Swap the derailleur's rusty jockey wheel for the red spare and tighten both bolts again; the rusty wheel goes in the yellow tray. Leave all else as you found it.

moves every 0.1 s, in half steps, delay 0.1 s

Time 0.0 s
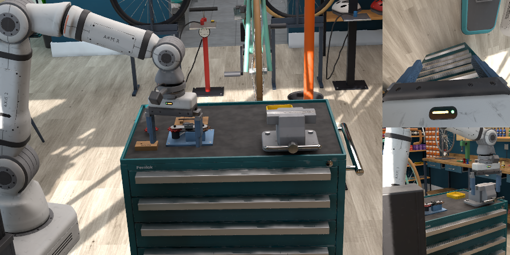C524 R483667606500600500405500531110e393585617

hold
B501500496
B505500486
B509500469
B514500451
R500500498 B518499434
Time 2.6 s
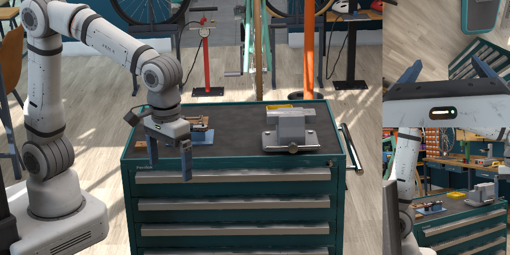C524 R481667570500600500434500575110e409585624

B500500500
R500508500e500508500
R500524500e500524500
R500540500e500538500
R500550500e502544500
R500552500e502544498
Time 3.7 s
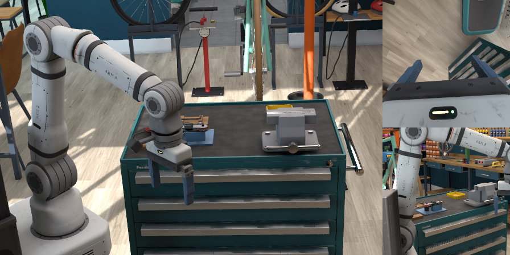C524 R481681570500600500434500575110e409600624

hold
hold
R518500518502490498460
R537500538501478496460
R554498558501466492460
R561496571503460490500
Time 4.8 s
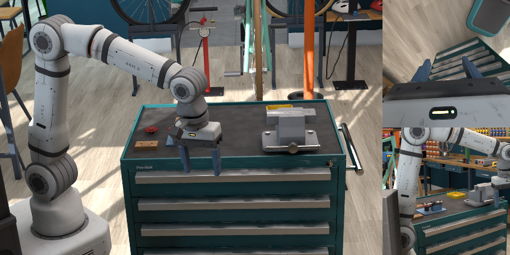C524 R500680595510599506407507537065e412600628

R547496601505456489460
R539496604504456487466
R533496605504456487500
R527496607505456489500
R525496608505456489500
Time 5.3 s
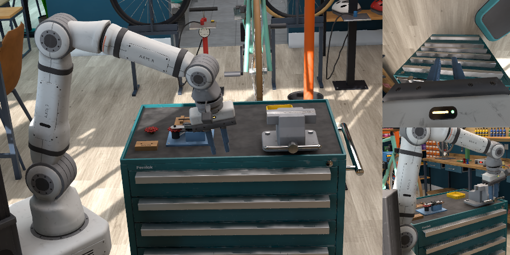C524 R511679622516598514401516498020e414600632

R517496609505458489500
R512496609505458489500
R506496610505458489500
R504494610505458489500
R498494611505458489500
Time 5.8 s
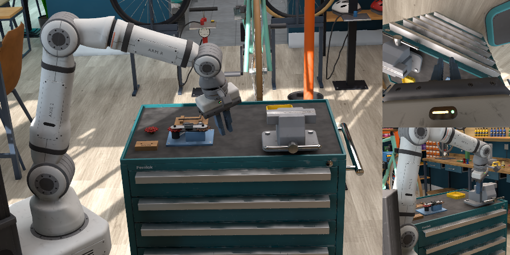C524 R516679651517596524412526461013e415600636

R491496610507460489500
R485496609507460489500
R481494609507460489500
R477494608507460489500
R471496606507460489500
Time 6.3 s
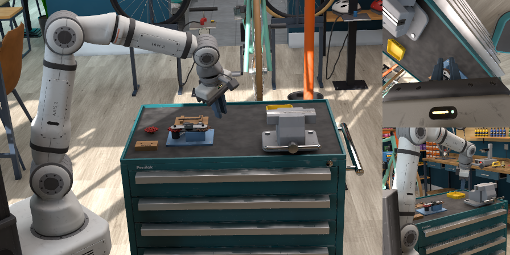C524 R513677680515593534435535433013e416600641

R466496603507460489500
R462496601507462489500
R460500600507464491500
R457506596505464491500
R461516591505468493500
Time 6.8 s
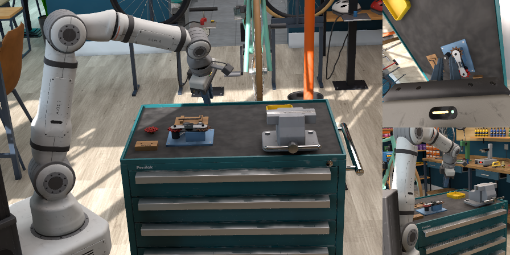C524 R504677708510589543466544417013e415601646

R462524587507472493500
R468534581507478495500
R473544574505482495500
R482554565504486498500
R487562556502490498500
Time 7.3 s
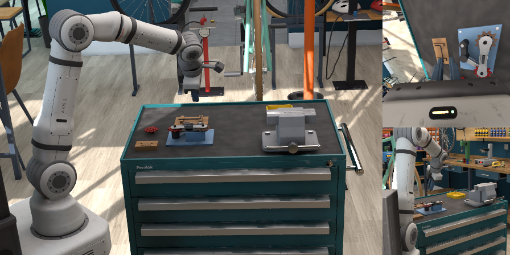C524 R494684730504587549489549414013e419602653

R494564547
R497560541
R499546528500500498500
R500532518
R501514508
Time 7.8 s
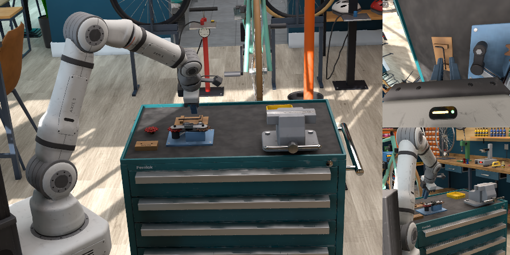C524 R492699742503587550493550414013e426606661

R500506504
hold
hold
hold
R499514512500500500497
R497530527
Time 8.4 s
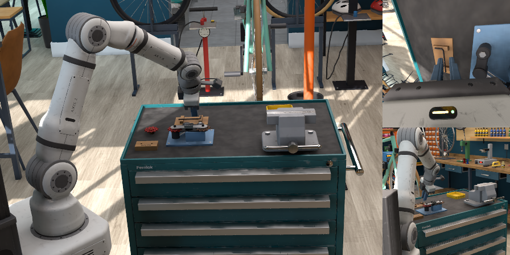C524 R492702744504587550494550414013e427607663

R498538531
R499534526
R500524518
R500520514
hold
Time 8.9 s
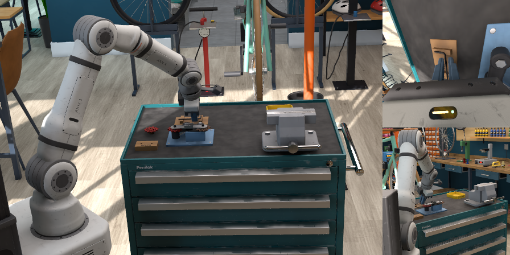C524 R492710750504587550494550413009e430610668

R500504502
hold
hold
R500500500500500500491
hold
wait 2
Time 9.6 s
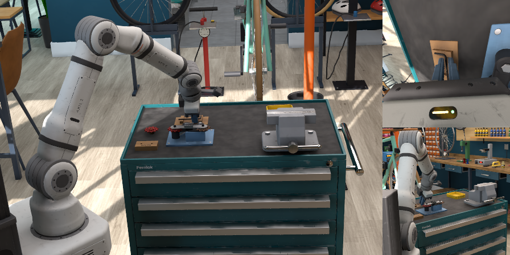C524 R492711751504587550494550413009e431611669

hold
hold
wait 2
R500480496
R499456492
R498432484502500502500
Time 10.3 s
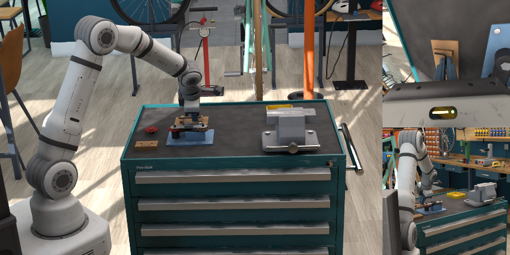C524 R492709751504587550494550413003e431611669

R499422476502504504500
R502432469508524513500
R504450467513544525500
R506470471516552532500
R509484477516554534500
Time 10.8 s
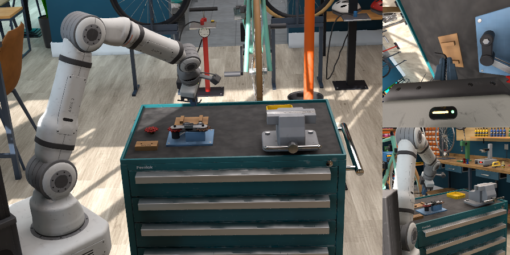C524 R492693745504584554475553419003e424605660

R509492479518556534500
R509494477518556534500
R507494477519554536500
R509494479519554536500
R509494477519554536500
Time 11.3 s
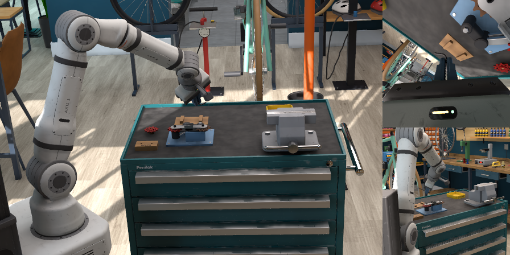C524 R495690738509575565421545458003e421603655

R507492475519552538500
R507492477519552538500
R509494477519552538500
R507494477521552538500
R507492477521552538500
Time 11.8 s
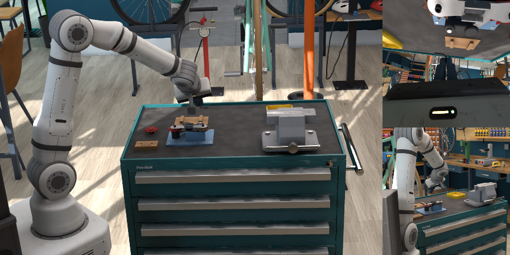C524 R497689732517568571402516508003e418602650

R507492475521550538500
R507494475523550537500
R509494475525550537500
R507494475525550539500
R507494475525548539500
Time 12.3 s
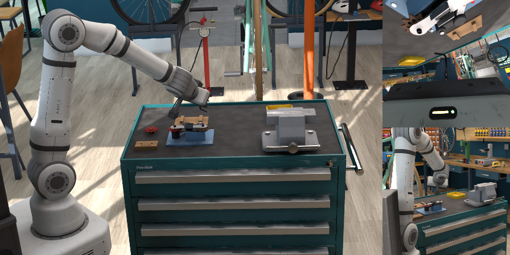C524 R499687726528561574414480548003e414600646

R507494475525548539500
R507494473527548539500
R505494473529548537500
R505492473529548537500
R505494473529546539500
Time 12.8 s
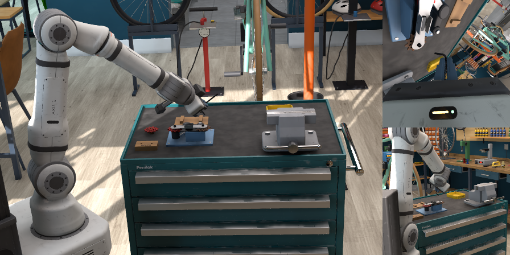C524 R501685718541554573461438568003e409599643

R505494473531546538500
R505494473531546537500
R505494473533544536500
R505498475532542534500
R503512479528536529500
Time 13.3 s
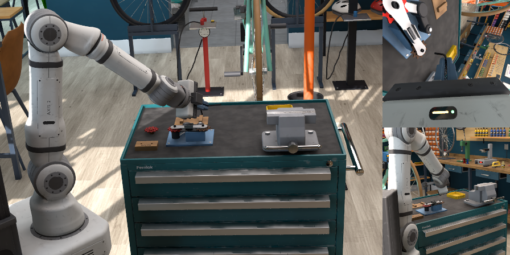C524 R503684711552550569513415552003e404598641

R502526484519526522500
R501532492509514511500
R501530496
R500518500
R500508500500500500500
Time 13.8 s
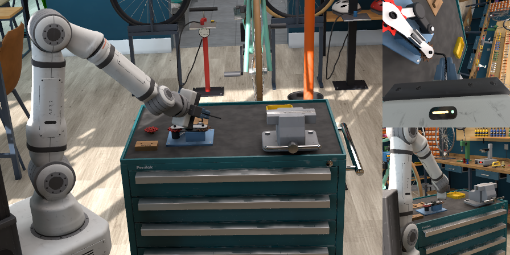C524 R503690708557550566532413538003e406599642

hold
hold
hold
R500504502
R502508502
R502512502
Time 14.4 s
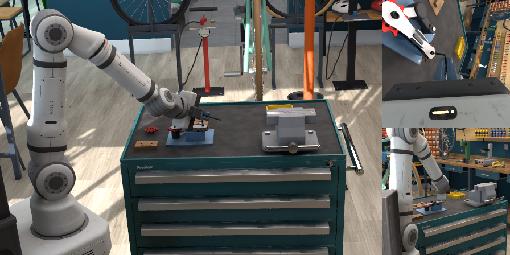C524 R503692708557549566532413538003e407599642

R502510500500498500500
R500504502500486500500
R502502504500474500500
R503502506500468500500
R503500506500470500500
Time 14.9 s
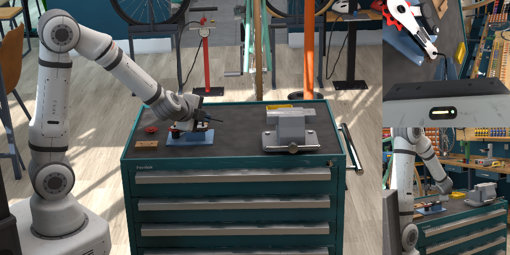C524 R504693709548549572527413541003e411600643

R500500502500480500500
hold
hold
hold
R500498504500484500500
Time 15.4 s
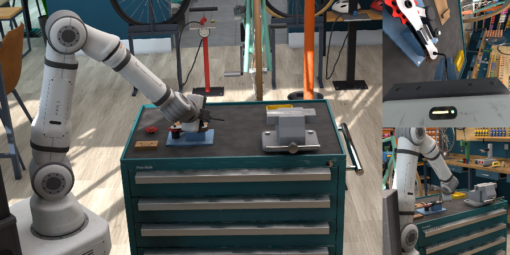C524 R504693709539549578522413544003e416601643

R501498506500468500500
R501500506500462502500
R501500506500464500500
R501500506502464498500
R501500506502462498500
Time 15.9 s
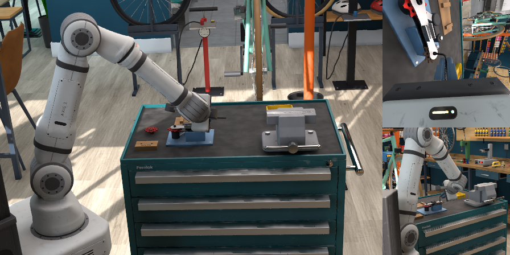C524 R504693711518550585511413549003e425603644

R501500506500462500500
R499500506500464500500
R499500506500464498500
R499500506500466498500
R500500504500478498500
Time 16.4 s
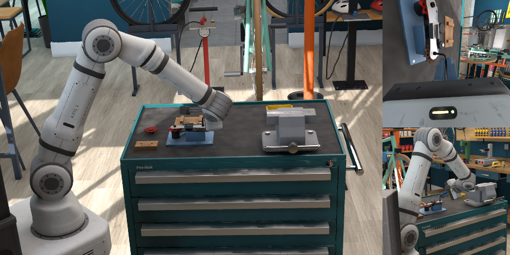C524 R503693712488549586494413549003e438608646

R500500502
hold
hold
R502498500500508500500
R502498498500514500500
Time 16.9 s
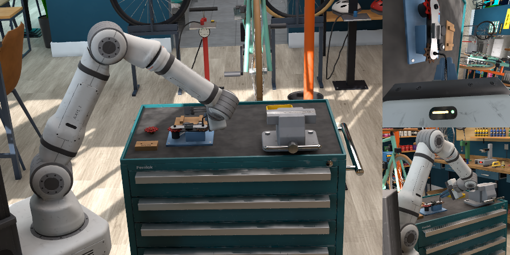C524 R503693713480550585489413548003e441610646

R502492498500512500500
R500486500500504500500
R486480502500498500500
R468476504500494500500
R440482505500486500500
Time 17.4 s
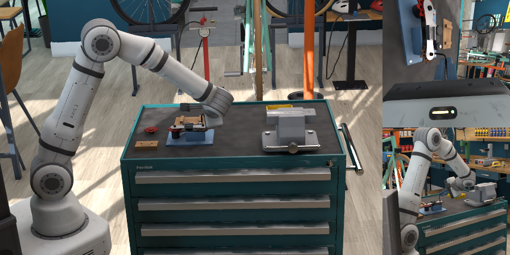C524 R502690713485550586491413549003e437608646

R420492508500482500500
R415498511500482500500
R425500509500482500500
R450508504500488502500
R476514501500494502500
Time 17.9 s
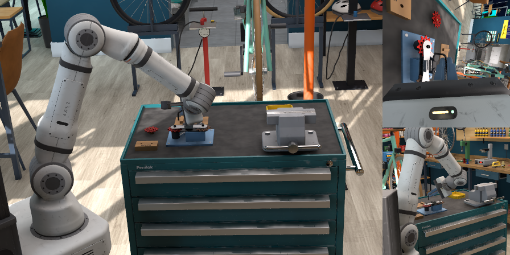C524 R484688715474550583485413547003e427604646

R492510501
R496506500
R498502500
R500500500
hold
hold
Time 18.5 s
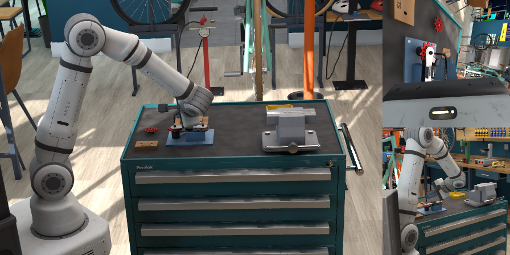C524 R481691715471549582484413547003e427604646

R500506498
R500510498
R500512498
R500510500500496500500
R498506502500486500500
R499502504500474500500
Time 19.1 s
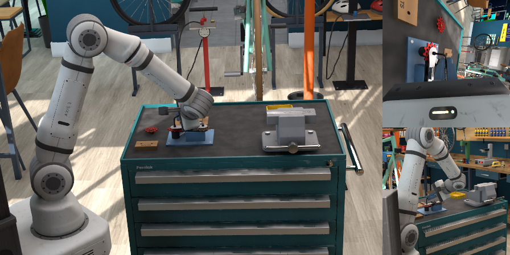C524 R480693715470549582484413546003e429605646

R499502504500468500500
R498500502500468500500
R498500502502480498500
hold
hold
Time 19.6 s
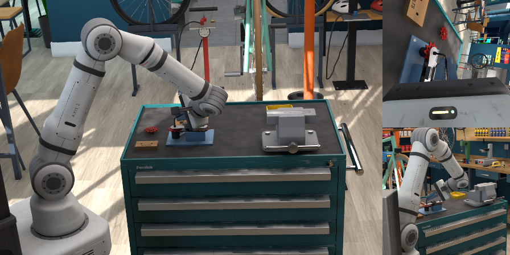C524 R480693715452549573473413541003e437609650

R500500502500492500500
R498500502498484500500
R499500504498480500500
R498500502500478500500
R498500502500472500500
